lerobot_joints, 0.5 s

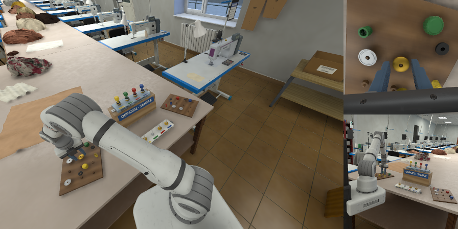R joints -42 52 80 0 48 25, 531 429 36, -1 0 -100, 30 -95 0, 36. Torso joints 488. Base. Camera -5 113 730, 61 -32 -73, -46 -89 0
{"j1.pos": -42.3, "j2.pos": 52.4, "j3.pos": 80.2, "j4.pos": 0.2, "j5.pos": 47.6, "j6.pos": 24.8, "grip.pos": 33, "t1.pos": 488.2, "forward.pos": 0.0, "left.pos": 0.0, "turn_left.pos": 0.0}

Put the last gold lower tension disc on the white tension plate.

{"j1.pos": -42.3, "j2.pos": 52.9, "j3.pos": 80.2, "j4.pos": 0.2, "j5.pos": 47.2, "j6.pos": 24.7, "grip.pos": 15, "t1.pos": 488.2, "forward.pos": 0.2, "left.pos": 0.0, "turn_left.pos": 0.0}
